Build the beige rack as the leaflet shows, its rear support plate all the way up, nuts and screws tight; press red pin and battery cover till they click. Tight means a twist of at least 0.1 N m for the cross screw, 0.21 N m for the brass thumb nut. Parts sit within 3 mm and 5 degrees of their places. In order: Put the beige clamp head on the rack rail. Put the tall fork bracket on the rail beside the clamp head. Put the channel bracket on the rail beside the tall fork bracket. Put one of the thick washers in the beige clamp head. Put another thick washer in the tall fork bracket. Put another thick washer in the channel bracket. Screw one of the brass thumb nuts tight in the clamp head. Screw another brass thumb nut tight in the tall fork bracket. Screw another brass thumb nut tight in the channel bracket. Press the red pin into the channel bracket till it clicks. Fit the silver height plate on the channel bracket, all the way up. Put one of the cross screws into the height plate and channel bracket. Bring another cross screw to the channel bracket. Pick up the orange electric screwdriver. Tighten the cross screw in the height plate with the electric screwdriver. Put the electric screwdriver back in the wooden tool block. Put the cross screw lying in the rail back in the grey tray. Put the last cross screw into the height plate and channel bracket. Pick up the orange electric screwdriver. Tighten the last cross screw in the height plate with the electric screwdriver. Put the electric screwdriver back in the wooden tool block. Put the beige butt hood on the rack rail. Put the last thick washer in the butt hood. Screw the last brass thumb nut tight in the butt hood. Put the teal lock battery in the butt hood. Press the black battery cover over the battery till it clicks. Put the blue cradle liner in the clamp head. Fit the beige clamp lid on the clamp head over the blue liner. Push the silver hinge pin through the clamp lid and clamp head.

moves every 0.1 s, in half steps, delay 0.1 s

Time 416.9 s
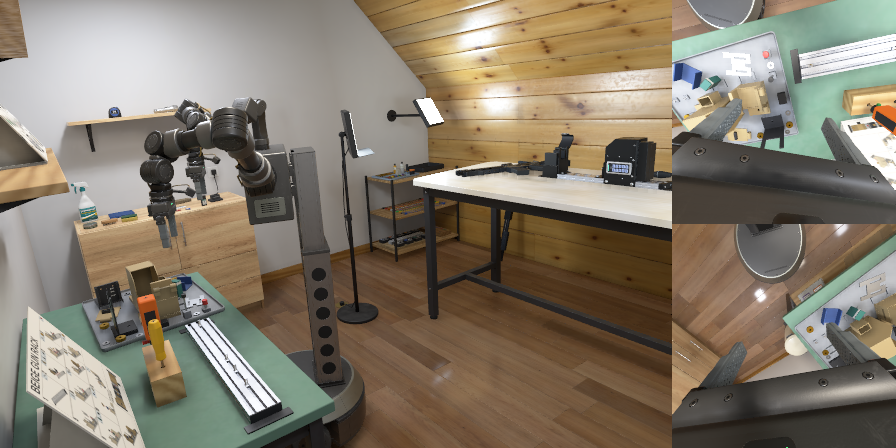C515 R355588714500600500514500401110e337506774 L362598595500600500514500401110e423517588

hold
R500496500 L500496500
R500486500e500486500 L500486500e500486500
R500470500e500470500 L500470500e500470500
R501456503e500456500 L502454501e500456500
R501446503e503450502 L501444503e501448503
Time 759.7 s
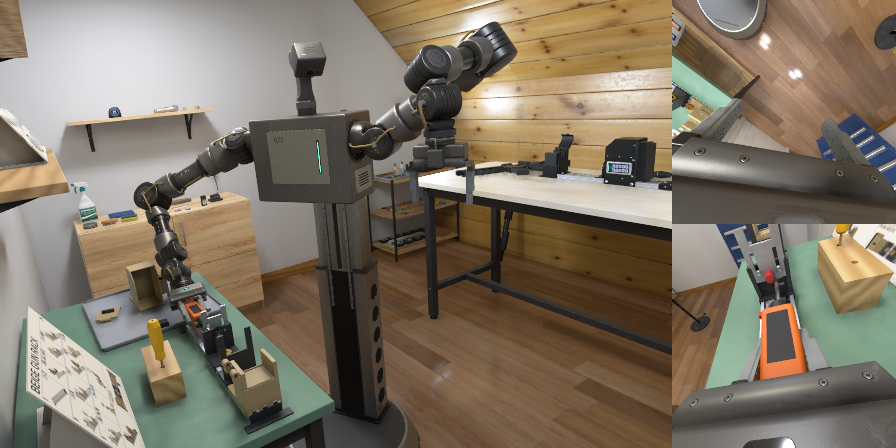C515 R382654568548545425416500446042e329574656 L555564506500600500589500454110e595483551

hold
hold
R504500498
R506498494
hold
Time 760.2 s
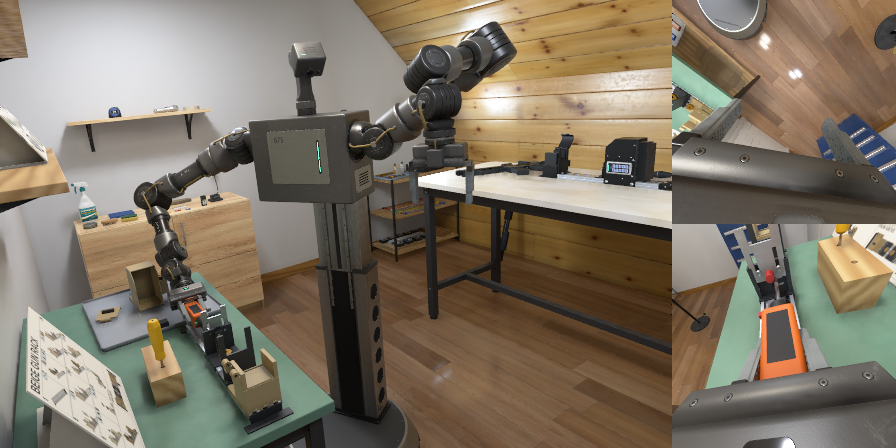C515 R382654568548545425416500446042e329574656 L554564506500600500589500454110e595483551

hold
hold
R492498514
R484496523
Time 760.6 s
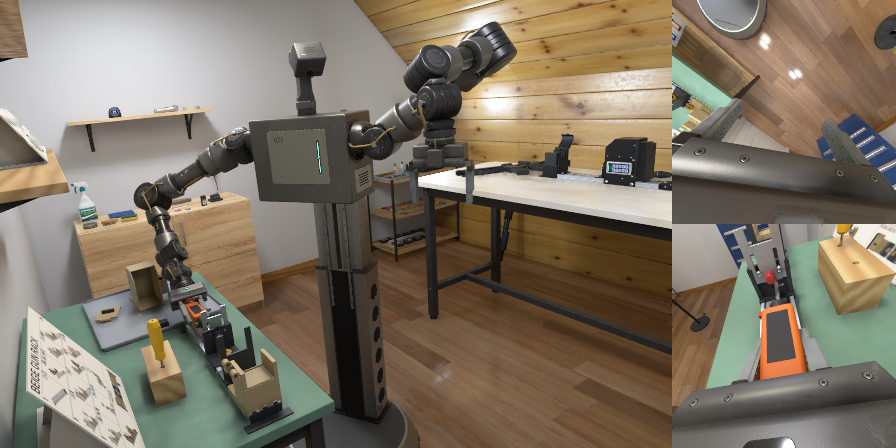C515 R383653567548545425416500446042e329574656 L554564506500600500589500454110e595483551

R478488517
R481478500
R491478488e494484491
R501488487
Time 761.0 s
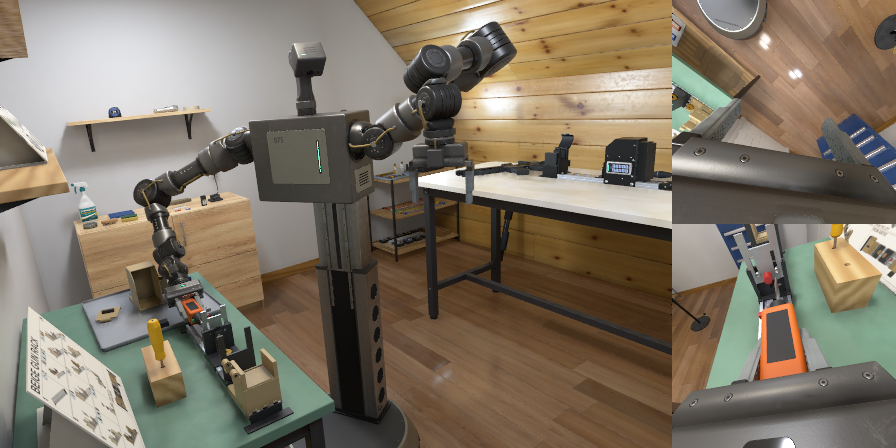C515 R379651569548545425416500446042e328572659 L554564506500600500589500454110e595483551

R507496485
R507498488
hold
hold
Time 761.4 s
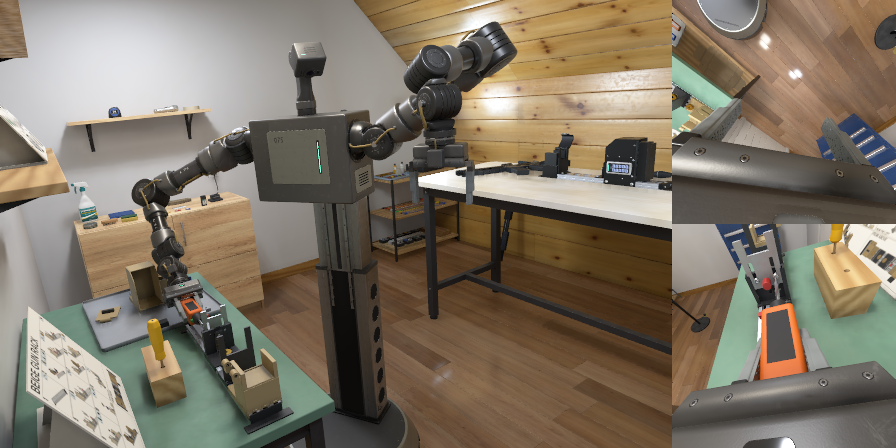C515 R380650567548545425416500446042e328571656 L555564506500600500589500454110e595483551

R502500501
hold
hold
hold
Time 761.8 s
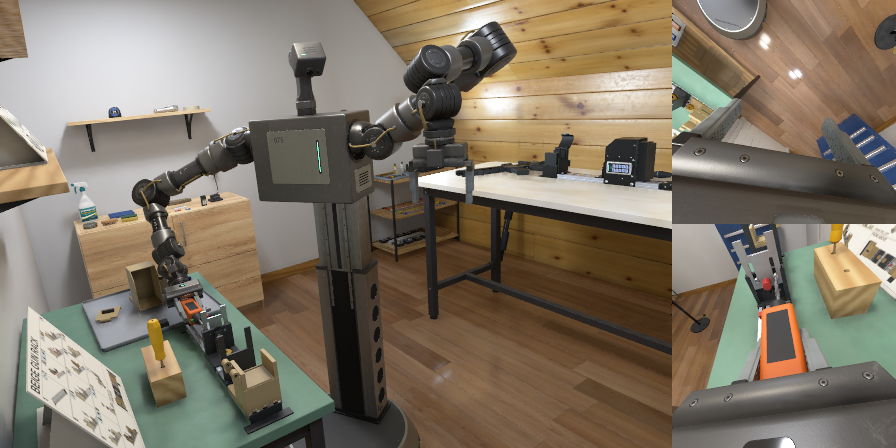C515 R380650567548545425416500446042e328571656 L554564506500600500589500454110e595483551

R502498497
R506498494
hold
hold
hold
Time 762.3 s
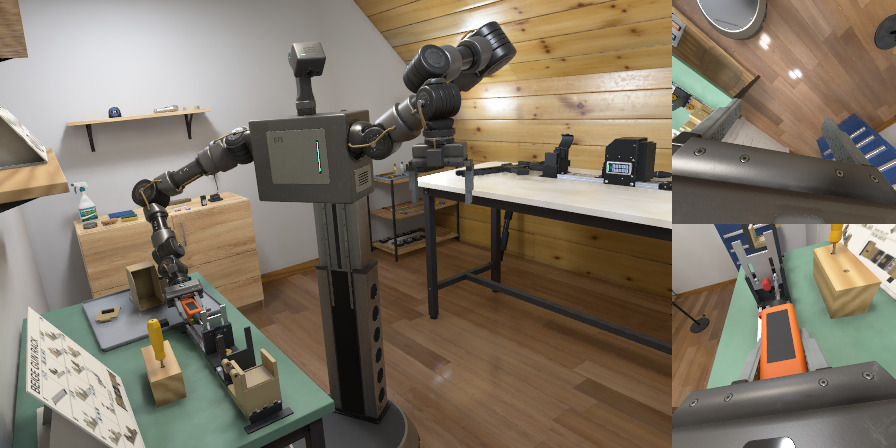C515 R380650567548545424416500446042e328571656 L554564506500600500589500454110e595483551

hold
hold
hold
hold
